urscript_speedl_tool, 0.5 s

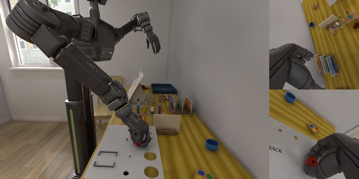R 16 303 415, -1 100 0, 92 1 -38, 18, tips 14 23 104, 21 54 105, 5 55 105, -8 33 50, -18 34 45. L 115 -34 945, 15 88 45, -41 -36 84, 81, tips 13 10 103, 18 -89 104, 3 -90 105, -11 -90 102, -24 -88 86. Base. Camera 406, 0 25 97, 100 0 0

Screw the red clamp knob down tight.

speedl(in_tool([0.000, 0.002, 0.001, -0.01, 0.00, 2.07]), a=5) # right
rq_move(244) # right
set_thumb([0.000, 0.000, 0.000]) # right
set_index([0.000, 0.000, 0.000]) # right
set_middle([0.000, 0.000, 0.000]) # right
set_ring([0.000, 0.002, -0.004]) # right
set_little([-0.001, 0.002, -0.003]) # right
speedl(in_tool([0.000, 0.000, 0.000, 0.00, 0.00, 0.00]), a=5) # left
rq_move(0) # left
set_thumb([0.000, 0.000, 0.000]) # left
set_index([0.000, 0.000, 0.000]) # left
set_middle([0.000, 0.000, 0.000]) # left
set_ring([0.000, 0.000, 0.000]) # left
set_little([0.000, 0.000, 0.000]) # left
set_base([0.000, 0.000, 0.000])
